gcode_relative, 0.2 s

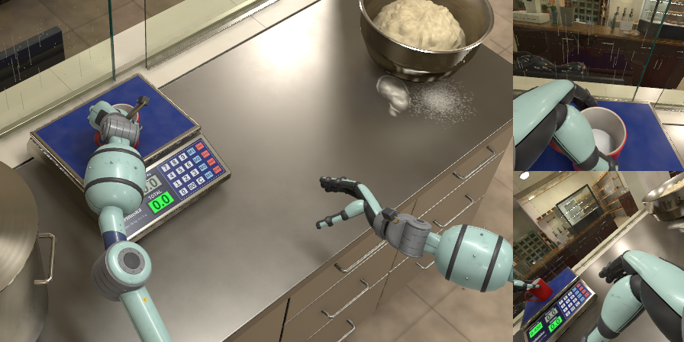R 570 29 237, 8 92 -39, 100 -9 0, 96, tips 15 -12 123, 21 106 124, 4 106 126, -12 107 121. L 797 494 199, 55 -31 -77, -49 -87 0, 75, tips 16 -2 124, 22 -91 125, 4 -93 125, -13 -90 122. Camera -562 249 1675, 64 -4 -77, 4 -100 8

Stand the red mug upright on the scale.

T2 G91 G1 X0.0 Y0.0 Z0.0 A0.0 B0.0 C0.0 S83.3
T2 M100 (thumb) -0.9 6.2 -0.1
T2 M100 (index) 0.6 -6.8 0.0
T2 M100 (middle) 0.0 -5.6 0.5
T2 M100 (ring) 0.0 -5.5 0.0
